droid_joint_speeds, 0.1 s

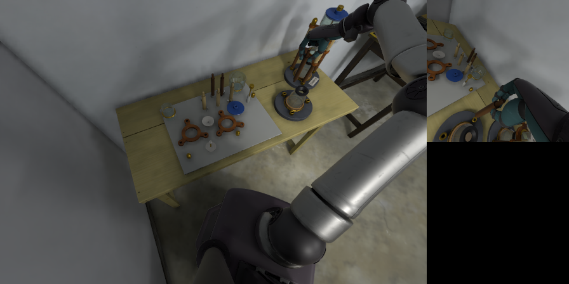R joints 22 54 41 48 5 71 -71, 697 54 283, 2 4 -100, 33 94 4, 9, tips 15 35 124, 24 61 125, 6 56 124, -10 43 56, -22 41 51. Torso joints 604. Camera 2 176 749, 42 16 -89, 36 -93 0

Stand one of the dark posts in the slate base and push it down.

[0.04, 0.36, -0.14, -0.70, -0.06, 0.41, -0.05, 1.00, 0.000, 0.000, 0.000, 0.000, 0.000, 0.000, 0.000, 0.000, 0.000, 0.000, 0.000, 0.000, 0.000, 0.000, 0.000, 0.000]
